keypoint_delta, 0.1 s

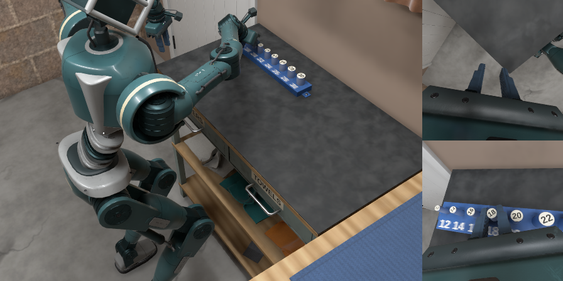R 103 1037 1560, 45 71 54, 77 1 -64, 17. L -237 1019 1536, 8 100 5, -44 8 -89, 30. Base. Camera 1884, -4 71 71, 100 6 0

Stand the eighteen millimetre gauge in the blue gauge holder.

R500503499513500489487500511 L500500500 B500500500
